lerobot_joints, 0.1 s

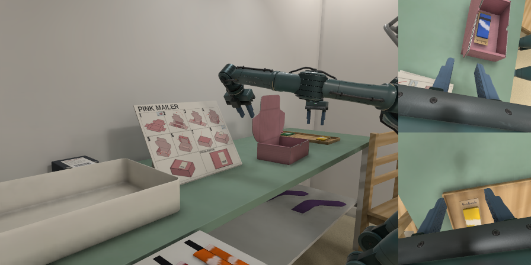R joints 86 53 -75 84 89 -100 -57, 516 -326 124, 0 5 -100, 100 -4 0, 66. L joints 101 37 -95 38 134 -96 -83, 600 278 212, -2 -64 -77, -100 -1 3, 36. Torso joints 308. Base. Camera 0 1288 331, 64 -75 -17, -76 -65 0
{"right_j1.pos": 85.9, "right_j2.pos": 53.3, "right_j3.pos": -75.0, "right_j4.pos": 84.0, "right_j5.pos": 88.5, "right_j6.pos": -100.0, "right_j7.pos": -57.3, "right_grip.pos": 60, "left_j1.pos": 100.8, "left_j2.pos": 36.5, "left_j3.pos": -94.8, "left_j4.pos": 37.8, "left_j5.pos": 134.0, "left_j6.pos": -96.3, "left_j7.pos": -82.6, "left_grip.pos": 33, "t1.pos": 307.6, "forward.pos": 0.0, "left.pos": 0.0, "turn_left.pos": 0.0}

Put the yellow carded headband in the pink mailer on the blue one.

{"right_j1.pos": 86.4, "right_j2.pos": 57.9, "right_j3.pos": -75.6, "right_j4.pos": 80.8, "right_j5.pos": 87.5, "right_j6.pos": -99.9, "right_j7.pos": -64.8, "right_grip.pos": 60, "left_j1.pos": 100.7, "left_j2.pos": 36.5, "left_j3.pos": -94.8, "left_j4.pos": 37.8, "left_j5.pos": 134.0, "left_j6.pos": -96.3, "left_j7.pos": -82.7, "left_grip.pos": 33, "t1.pos": 308.1, "forward.pos": 0.0, "left.pos": -0.1, "turn_left.pos": 0.0}
